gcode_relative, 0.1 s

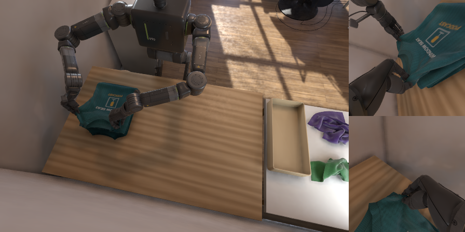R 559 -368 157, 26 24 -94, 26 -95 -17, 0, tips 15 40 125, 23 53 127, 2 49 126, -12 47 121, -28 49 109. L 564 -103 156, 31 -2 -95, -9 99 -5, 0, tips 16 -36 126, 21 -51 126, 9 -51 127, -13 -47 122, -28 -49 109. Base. Camera 840 287 1070, -39 -11 -92, -24 97 -1

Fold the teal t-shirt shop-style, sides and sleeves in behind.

T1 G91 G1 X-0.1 Y0.2 Z-0.7 A0.8 B0.3 C0.3 S0.0
T2 G91 G1 X0.3 Y0.0 Z-0.6 A-1.1 B0.2 C-0.4 S0.0
